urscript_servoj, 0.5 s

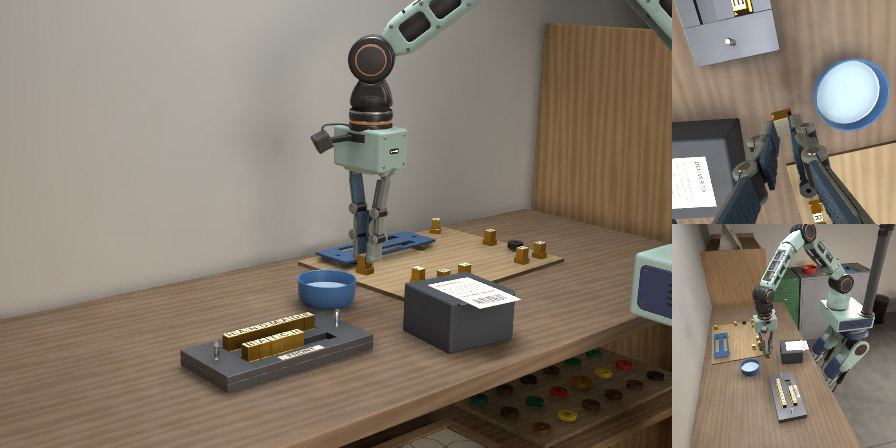R joints -9 39 27 94 -22 52 -50, 493 253 914, 0 -1 -100, 100 8 0, 14. Torso joints 353. Base. Camera -522 1166 1298, 74 -62 -25, -64 -77 2
servoj([-0.1647, 0.6883, 0.4728, 1.6446, -0.3822, 0.9070, -0.8675])
rq_move(229)
set_torso([0.353])
set_base([0.000, 0.000, 0.0000])

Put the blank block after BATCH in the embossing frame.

servoj([-0.4366, 0.7661, 0.4508, 1.5327, -0.3882, 0.9316, -0.5878])
rq_move(242)
